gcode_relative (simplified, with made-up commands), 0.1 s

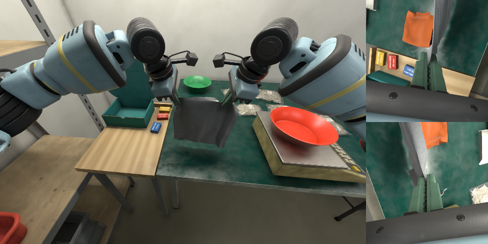R 601 -105 263, 31 21 -93, 94 3 33, 3. L 597 61 265, 32 -25 -91, -94 0 -33, 2. Base. Head 5 42. Camera 214 7 516, 74 6 -67, 9 -100 0

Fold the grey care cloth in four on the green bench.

T1 G91 G1 X0.6 Y-0.1 Z-0.2 A0.2 B-0.4 C-0.3 S0.0
T2 G91 G1 X1.4 Y1.3 Z1.0 A0.8 B-0.2 C0.7 S5.2
